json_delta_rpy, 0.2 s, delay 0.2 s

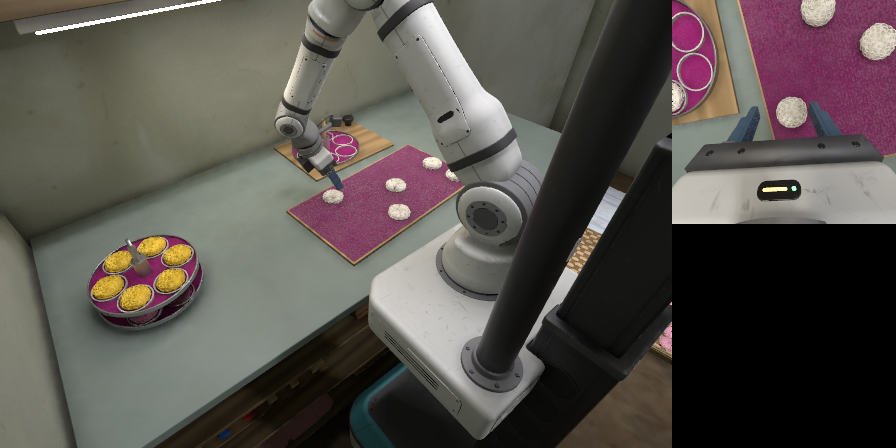R 526 17 870, -3 -42 -91, -100 8 -1, 72. Base. Camera -183 499 1469, 61 -42 -67, -60 -80 -4

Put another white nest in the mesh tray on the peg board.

{"arm": {"position": {"x": -0.7, "y": 0.1, "z": -1.5}}}
